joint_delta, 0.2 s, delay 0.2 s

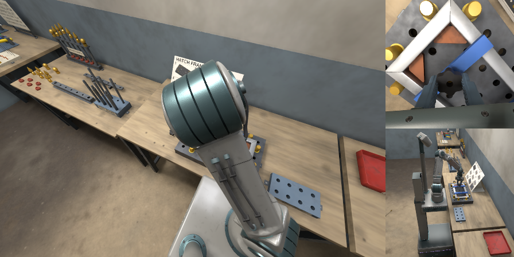R joints -83 34 -51 122 41 42 135, 373 278 114, 0 0 -100, 77 -63 0, 37. Torso joints 546. Base. Head 26 56. Camera -13 182 725, 50 25 -83, 44 -90 0

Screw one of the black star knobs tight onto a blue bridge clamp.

R490510484500516508535515 B500500500
